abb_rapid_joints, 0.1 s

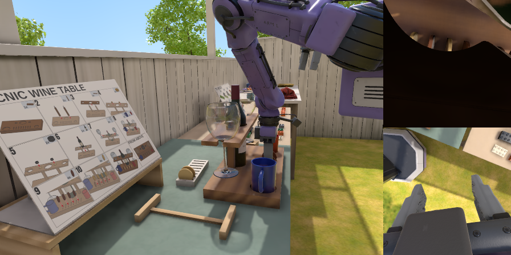R joints 153 74 46 117 -30 -106 13, 430 -297 1125, 10 18 -98, 87 -50 -1, 70. L joints 117 12 37 117 -70 -45 129, 370 80 825, 0 1 -100, 47 -88 -1, 5. Torso joints 771. Base. Camera -105 809 1153, 75 -62 -24, -64 -76 -5
T_ROB_R: MoveAbsJ [153.0,73.7,45.8,117.1,-30.4,-106.1,12.5], vmax, fine, tool0;
T_ROB_R: g_MoveTo 70.1;
T_ROB_L: MoveAbsJ [116.7,11.7,36.9,117.5,-70.1,-44.5,128.6], vmax, fine, tool0;
T_ROB_L: g_MoveTo 4.7;
Set_torso [771.0];
Set_base [0.0,0.0,0.0];

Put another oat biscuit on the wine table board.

T_ROB_L: MoveAbsJ [116.8,11.7,36.9,117.5,-70.1,-44.6,128.6], vmax, fine, tool0;
T_ROB_L: g_MoveTo 5.7;
